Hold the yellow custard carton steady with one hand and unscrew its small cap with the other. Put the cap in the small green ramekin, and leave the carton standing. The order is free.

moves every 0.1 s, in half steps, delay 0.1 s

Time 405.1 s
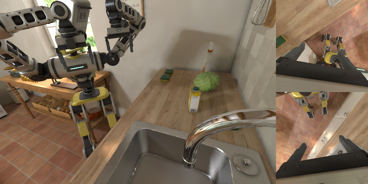C530 R428541392500600500594500533110e359499374 L475538422500600500406500467110e503504485

hold
R500504500 L500504500
R500516500e500516500 L500516500e500516500
R500532500e500534500 L500532500e500534500
R500546500e500544500 L500546500e500544500
R500554500e499546497 L500554500e504546501
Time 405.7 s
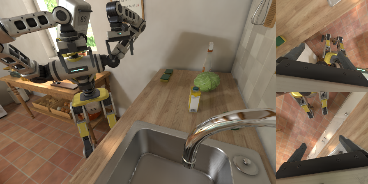C530 R428546392500600500594500533110e359502374 L475543422500600500406500467110e503507485

R500548500e499544497 L500548500e503544499
R500542500e500542500 L500542500e500542500
R500540500e500542500 L500540500e500542500
R500540500e500542500 L500540500e500542500
R500540500e500542500 L500540500e500540500
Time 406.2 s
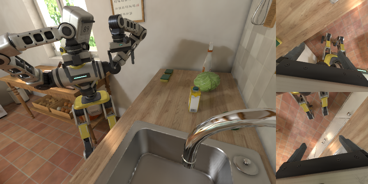C530 R428559392500600500594500533110e359514374 L475556422500600500406500467110e504520485

R500538500e499540502 L500538500e497540501
R500528500e499538504 L500528500e496536499
R500512500 L500512500e496520499
hold
L500500500
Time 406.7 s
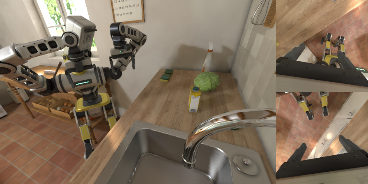C530 R428566392500600500594500533110e359524374 L475563422500600500406500467110e503529485

hold
hold
R512508501503506495477 L512502496500496500480
R528518502508514488500 L527502489499492497500
R554530503515526481500 L552504480498484496500
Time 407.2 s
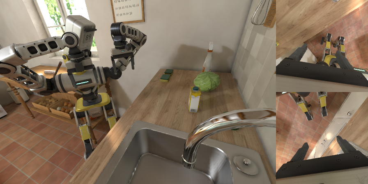C530 R430567392503600501595497530087e360524374 L477563421500600500406500465090e503529485

R577538504523538474500 L575506472498476496500
R596544505531548468500e517528478 L597508465499470494500
R605546502536556464500e517530478 L610508459497466493500
R606542497541558465500e517534475 L616508458496464492500
R601534494543558466500 L619508458494464491500
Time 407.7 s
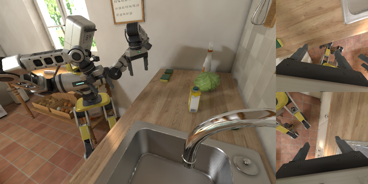C530 R453578393533592519594469485087e364530369 L501565412505600498418503442090e507531482

R596528488544558467500 L620508456494464491500
R589524483548556470500 L618508455494464491500
R583522477549554471500 L619508458494464491500
R578518471550554469500 L617508457494464491500
R570514465553552468500 L618508455491464492500
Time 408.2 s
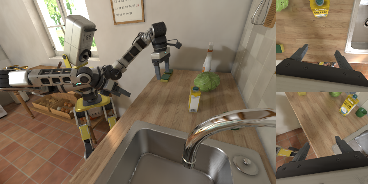C530 R478585388570567527560467427087e368540363 L533567400512599497443504418090e509531472

R559512460553550468500 L615506455491464492500
R547510460548544472500 L605506460493468493500
R535506463541534475500 L587504468492474494500
R522504471530524482500 L561502474493482495500
R511502481518516488500 L537502482496490495500
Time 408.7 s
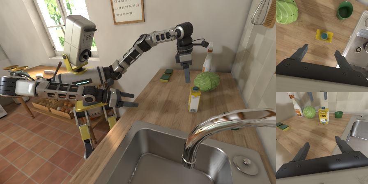C530 R491588378592535517520495402087e372546361 L560569391518598495469501405090e511532453

R503500492509508494500 L516500491498496496500
L504500498498498499500
hold
hold
L504508498
L507520497500502500500
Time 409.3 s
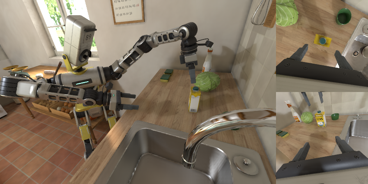C530 R492588376594531514515501401087e372547361 L563569389520598494472500404090e511533448

L515542496500504500500
L519560494500506500500
L520574492500506500500
L519578494
L515568496
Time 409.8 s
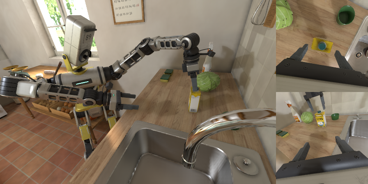C530 R492588376594531515515500401087e372547361 L567582387520598493469500405090e514537449

L512554496
L508538496
L506526499
L503512499
hold
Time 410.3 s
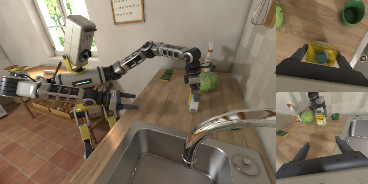C530 R492588376594531515515500401087e372547361 L570595386520598493468500405090e517542448

hold
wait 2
L500500500500500500497
hold
L500500500500500500497
L500500500500500500497
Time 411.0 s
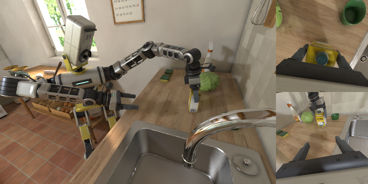C530 R492588376594531515515500401087e372547361 L570595386520598493468500405087e517542448

L500500500500500500497
L500500500500500500497
L500500500500500500497
L500500500500500500497
L500500500500500500497
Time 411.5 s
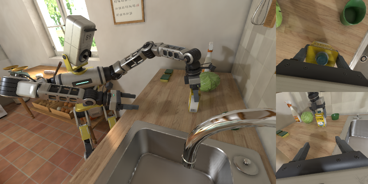C530 R492588376594531515515500401087e372547361 L570595386520598493468500405079e517542448

L500500500500500500497
L500500500500500500497
L500500500500500500497
L498500499500500500497
hold
L498494499500500500497
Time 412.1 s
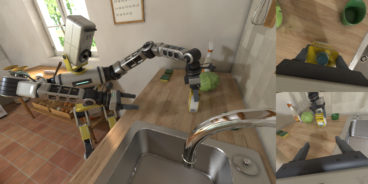C530 R492588376594531515515500401087e372547361 L570595386520598493468500405073e517542448

L496482499
R500500500 L478472497500498500500
L444470493498492499500
L416478491498484499500
L400486490500476500497
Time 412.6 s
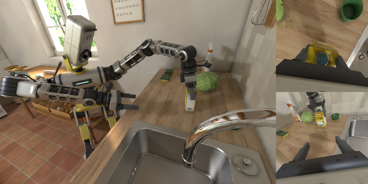C530 R492588376594531515515500401087e372547361 L562591385520598494472500404073e516539450

L394494488500472500500
L391496489500470500500
L393498490500468500500e486482500
L391496489499468502500e498498496
L394498488501472503500e500500490
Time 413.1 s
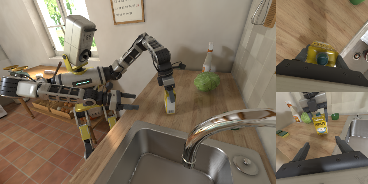C530 R492588376594531515515500401087e373547361 L533591382522598500499500400073e510530454

L399498489502476501500e500502483
L415504490500482500500e502506482
L441514494
L468520497
L487518498
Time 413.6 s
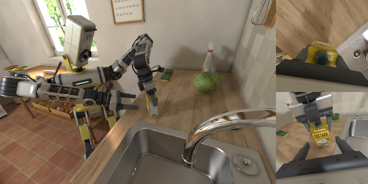C530 R492588376594531515515500401087e373547361 L512593380521598503515500401073e510531450

L496512499
hold
hold
hold
L500502500500500500513
hold
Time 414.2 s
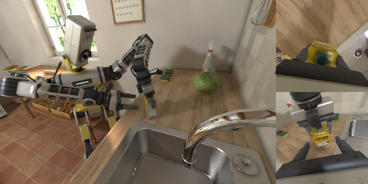C530 R492588376594531515515500401087e373547361 L511595380521598503515500401073e510531449

hold
hold
L497492501499500504500
L493478500499500512500
L493458500497502522500
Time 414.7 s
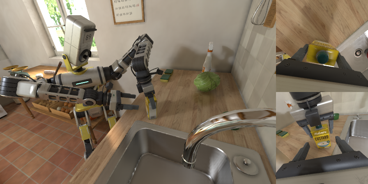C530 R492588376594531515515500401087e373547361 L510594380519598503515500401086e510531449

L496436499496504531500
R504504501 L497438501498526528500
R512510503 L498464499500560514500
R527520506500498500500 L500488500502582504500
R544532511 L502498501501588498500
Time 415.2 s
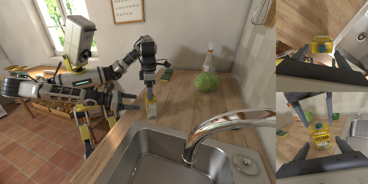C530 R494590377594531515515500401087e374548361 L509582380499600500485500401086e512533452

R557540512499498502500 L501500498500590500500
R567540515 L500500500500590500500
R566532514 L500500500500578500500
R554522510 L500502500500558500500
R540512505 L500500500500534500500
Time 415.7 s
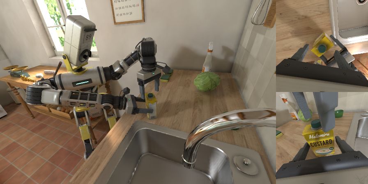C530 R510599380594531516517500401087e388560364 L509582380500600500420500440086e514537451

R528508505 L500500500500514500500
R518506502
hold
hold
R500498500
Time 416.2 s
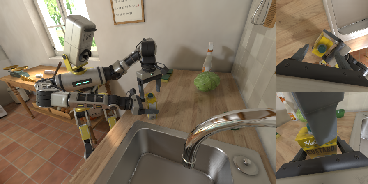C530 R515601381594531516517500401087e394565367 L509582380500600500414500449086e515537451

hold
R500500500500500500497 L500500500500500500497
hold
R500500500500500500497 L500502500500500500497e504508498
R500500500500500500497 L500506500
R500500500500500500497 L502508501500500500497
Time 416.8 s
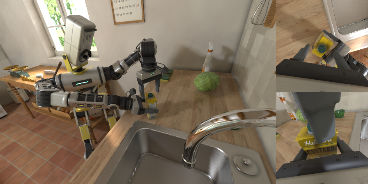C530 R515601381594531516517500401081e394565367 L509582380500600500414500449080e515538451

R500498500500500500497 L500506500
R500500500500500500497 L500504500500500500497
R500500500500500500497 L500504500
R500500500500500500497 L500502500500500500497
R500500500500500500497 L500502500
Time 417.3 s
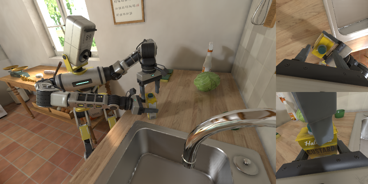C530 R515601381594531516517500401075e394565367 L509584380500600500414500449071e515539451

L500500500500500500497
R500500500500500500497
L500500500500500500497
hold
R500500500500500500497 L500500500500500500497
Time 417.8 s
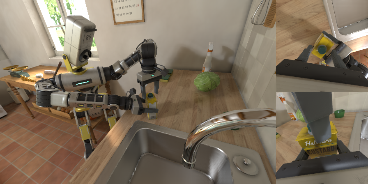C530 R515601381594531516517500401074e394565367 L509584380500600500414500449065e515539451

hold
L500500500500500500497
hold
L500500500500500500497
hold
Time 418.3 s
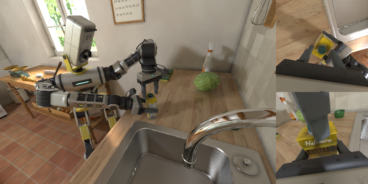C530 R515601381594531516517500401074e394565367 L509584380500600500414500449056e515539451

L500500500500500500497
L500500500500500500493
L500500500500500500493
L500500500500500500493
L500500500500500500493
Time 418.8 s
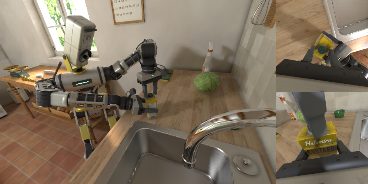C530 R515601381594531516517500401074e394565367 L509584380500600500414500449042e515539451

L500500500500500500493
L500500500500500500493
L500500500500500500493
L500500500500500500493
L500500500500500500493
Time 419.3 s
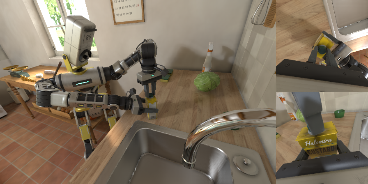C530 R515601381594531516517500401074e394565367 L509584380500600500414500449026e515539451

hold
L500500500500496500500
L500500500500474500493
L500500500500448500504
R500500500500500500497 L500500500500418500500
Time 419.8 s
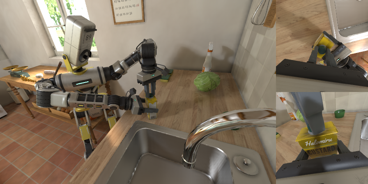C530 R515601381594531516517500402074e394566367 L509584380500600500421500439026e515538451

L500500500500396500500
L501498498500388500500
L503498499500388500500e489484502
L502498501498388499500
L500500500499388497500
